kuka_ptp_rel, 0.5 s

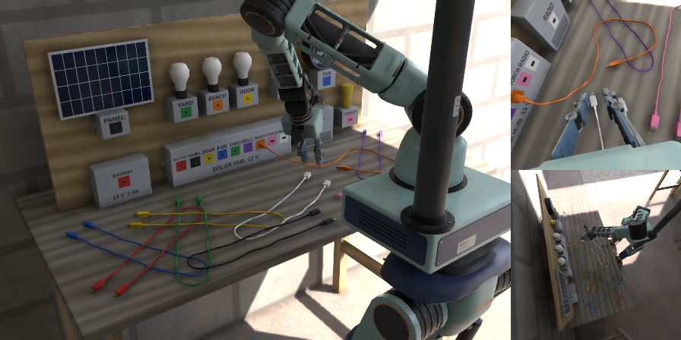R joints -51 56 -57 123 62 17 14, 494 -91 71, 25 -43 -87, -86 -50 0, 32. Torso joints 405. Base. Camera -566 803 684, 75 -50 -43, -56 -83 -3

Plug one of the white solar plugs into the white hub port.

PTP_REL {A1 2.35, A2 4.19, A3 5.60, A4 -2.87, A5 3.05, A6 -3.64, A7 1.49}
